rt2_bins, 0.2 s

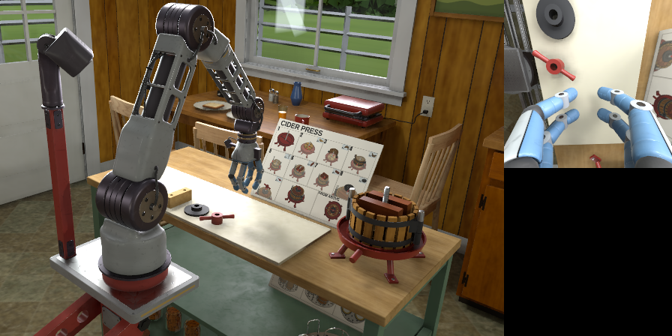R 770 49 129, 1 -1 -100, 100 0 1, 29, tips 18 -23 147, 18 22 146, -18 22 146, -18 -22 146. Base. Camera -370 -894 759, 73 59 -36, 64 -77 4

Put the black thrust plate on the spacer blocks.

0 113 169 112 128 128 128 197 128 128 128 128 128 128 128 128 128 128 128 128 128 128 128
